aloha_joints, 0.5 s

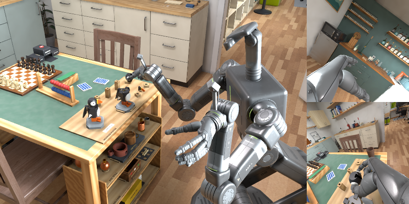R joints 46 8 2 110 -49 -102 100, 560 -435 481, 73 -36 -58, -44 -90 0, 28, tips 14 17 124, 15 75 125, 7 45 63, -10 42 56, -22 42 51. L joints 65 31 9 131 -11 -107 84, 482 456 728, 97 11 -22, 8 -99 -13, 96, tips 15 12 123, 21 -106 124, 4 -106 125, -13 -107 122, -28 -104 102. Torso joints 174. Base. Camera 627 1133 1295, -11 -84 -53, -99 12 1
[1.126, 0.545, 0.156, 2.278, -0.199, -1.876, 1.463, 1.00, 0.015, 0.012, 0.123, 0.021, -0.106, 0.124, 0.004, -0.106, 0.125, -0.013, -0.107, 0.122, -0.028, -0.104, 0.102, 0.806, 0.141, 0.035, 1.917, -0.859, -1.787, 1.743, 0.29, 0.014, 0.017, 0.124, 0.015, 0.075, 0.125, 0.007, 0.045, 0.063, -0.010, 0.042, 0.056, -0.022, 0.042, 0.051, 0.174, 0.000, 0.000, 0.000]

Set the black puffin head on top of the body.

[1.128, 0.545, 0.157, 2.280, -0.197, -1.879, 1.462, 1.00, 0.015, 0.012, 0.123, 0.021, -0.106, 0.124, 0.004, -0.106, 0.125, -0.013, -0.107, 0.122, -0.028, -0.104, 0.102, 0.905, -0.002, -0.062, 1.687, -1.076, -1.829, 1.925, 0.14, 0.015, 0.034, 0.121, 0.017, 0.058, 0.122, 0.007, 0.044, 0.063, -0.011, 0.042, 0.056, -0.021, 0.042, 0.051, 0.174, 0.000, 0.000, 0.000]
